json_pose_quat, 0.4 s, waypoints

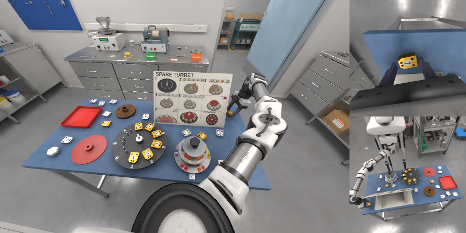R 850 -272 26, -7 24 -97, -96 -27 0, 58. Base. Head 8 46. Camera 250 12 552, 69 10 -72, 14 -99 0
{"arm": {"position": [0.850, -0.272, 0.026], "rotation": [0.075, -0.790, 0.600, 0.099], "gripper": 0.058}, "base": [0.000, 0.000, 0.000], "head": [0.143, 0.802]}

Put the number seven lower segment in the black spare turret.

{"arm": {"position": [0.850, -0.272, 0.017], "rotation": [0.076, -0.790, 0.600, 0.098], "gripper": 0.036}}
